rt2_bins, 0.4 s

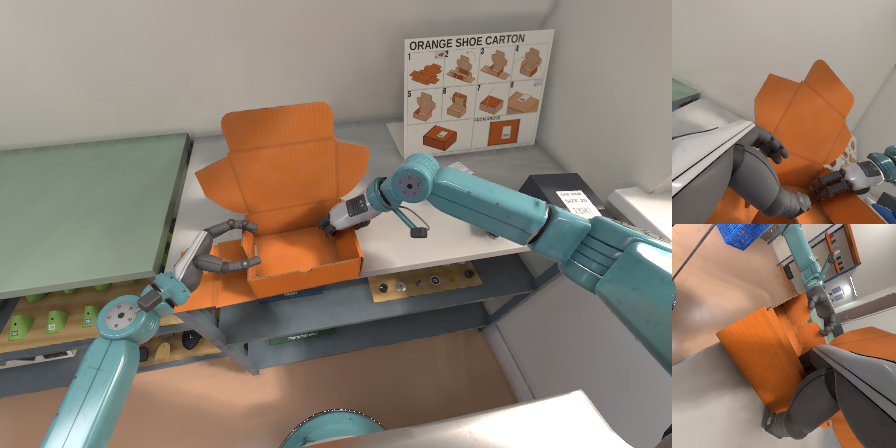R 522 -96 827, 37 2 -93, -4 100 0, 42, tips 15 18 124, 21 75 125, 4 75 125. L 475 97 882, 10 -98 -19, -98 -7 -16, 56, tips 17 -12 125, 21 -82 125, 4 -84 125. Base. Head -10 52. Camera 152 -13 1330, 61 -11 -79, -17 -99 0

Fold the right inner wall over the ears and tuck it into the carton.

0 130 127 129 131 115 126 156 128 132 128 129 129 128 128 124 128 128 128 128 128 128 128 106 128 128 128 128 128 128 128 128 128 128 128 128 128 128
